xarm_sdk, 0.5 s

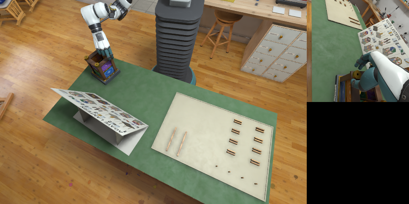R 499 -346 170, -1 0 -100, 80 60 -1, 37, tips 15 21 124, 24 73 126, 6 73 125, -10 40 66, -22 39 60. Base. Camera 1091 93 823, -45 -14 -88, -23 97 -4
arm.set_servo_cartesian([499.3, -346.1, 169.9, -179.6, -0.4, 126.6])
arm.set_gripper_position(327)
arm.move_thumb(15.1, 20.9, 124.3)
arm.move_index(23.7, 72.9, 125.6)
arm.move_middle(6.2, 72.7, 125.3)
arm.move_ring(-10.1, 40.1, 65.6)
arm.move_little(-21.7, 38.6, 59.7)
base.move(0.0, 0.0, 0.0)

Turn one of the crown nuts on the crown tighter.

arm.set_servo_cartesian([499.3, -346.2, 169.8, -179.9, -0.3, 137.4])
arm.set_gripper_position(326)
arm.move_thumb(15.0, 20.3, 124.5)
arm.move_index(23.6, 72.9, 125.6)
arm.move_middle(5.9, 73.3, 125.5)
arm.move_ring(-10.1, 40.1, 65.5)
arm.move_little(-21.2, 39.1, 59.3)
